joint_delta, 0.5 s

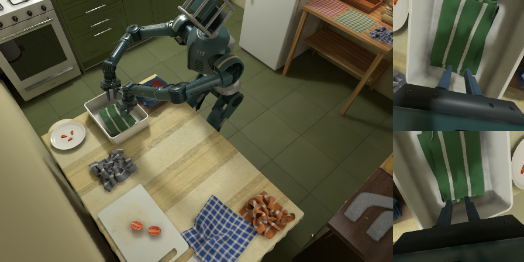R joints 78 39 -83 78 80 -70 -56, 593 -199 855, 24 17 -96, 96 7 25, 30. L joints 95 3 -113 65 92 -58 -17, 579 -38 854, 28 -12 -95, -95 -15 -26, 30. Torso joints 348. Base. Camera 806 1071 2180, -32 -48 -82, -84 54 1

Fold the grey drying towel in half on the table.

R565505532514536416504500 L570512537515549436481500 B500500500
